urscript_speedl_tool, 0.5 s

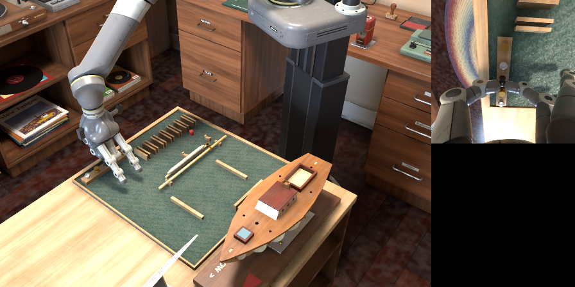R -361 942 1053, 0 100 0, 77 0 -64, 8, tips 0 -18 158, 30 117 164, 0 13 161, -30 118 163. Base. Camera 1806, -2 64 76, 100 2 0

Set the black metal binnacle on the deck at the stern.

speedl(in_tool([0.022, 0.048, -0.051, 0.00, 0.00, 0.00]), a=5)
rq_move(255)
set_thumb([0.000, 0.000, 0.000])
set_index([0.000, -0.013, 0.008])
set_middle([0.000, 0.000, 0.000])
set_ring([0.000, -0.015, 0.009])
set_base([0.000, 0.000, 0.000])
